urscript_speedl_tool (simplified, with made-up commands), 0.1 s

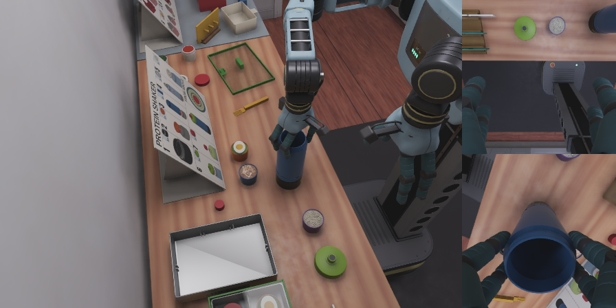R 108 696 548, -1 100 0, -77 -1 -64, 59, tips 19 -37 130, 19 38 131, -19 39 131, -19 -37 131. L 261 535 357, 0 100 0, -20 0 98, 112, tips 19 66 131, 19 -66 131, -19 -66 131, -19 66 131. Base. Camera 877, -6 80 60, 100 8 0

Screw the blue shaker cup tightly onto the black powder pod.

right: speedl(in_tool([0.003, 0.002, 0.027, -0.04, 0.02, 1.77]), a=5)
right: rq_move(155)
right: set_thumb([0.000, 0.000, 0.000])
right: set_index([0.000, 0.000, 0.000])
right: set_middle([0.000, 0.000, 0.000])
right: set_ring([0.010, 0.000, 0.000])
left: speedl(in_tool([0.000, 0.000, 0.000, 0.00, 0.00, 0.00]), a=5)
left: rq_move(0)
left: set_thumb([0.000, 0.000, 0.000])
left: set_index([0.000, 0.000, 0.000])
left: set_middle([0.000, 0.000, 0.000])
left: set_ring([0.000, 0.000, 0.000])
set_base([0.000, 0.000, 0.00])
